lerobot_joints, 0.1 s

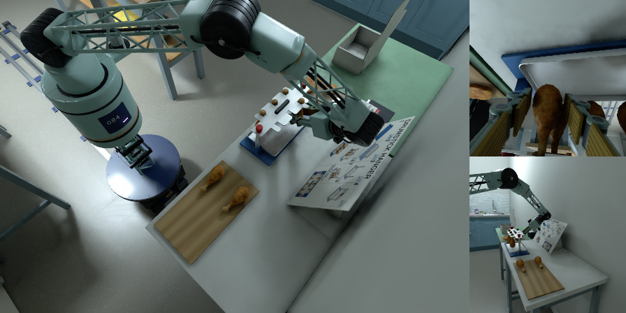R joints -24 69 58 31 91 -147, 735 500 88, -69 25 -67, -34 -94 -1, 56. Torso joints 224. Base. Camera 982 -157 956, -32 35 -88, 74 67 -1
{"j1.pos": -23.8, "j2.pos": 69.2, "j3.pos": 57.6, "j4.pos": 30.8, "j5.pos": 91.2, "j6.pos": -146.8, "grip.pos": 32, "t1.pos": 224.5, "forward.pos": 0.0, "left.pos": 0.0, "turn_left.pos": 0.0}

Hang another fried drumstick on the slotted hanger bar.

{"j1.pos": -23.5, "j2.pos": 69.4, "j3.pos": 56.6, "j4.pos": 30.7, "j5.pos": 92.1, "j6.pos": -146.6, "grip.pos": 32, "t1.pos": 224.5, "forward.pos": 0.1, "left.pos": 0.0, "turn_left.pos": 0.0}
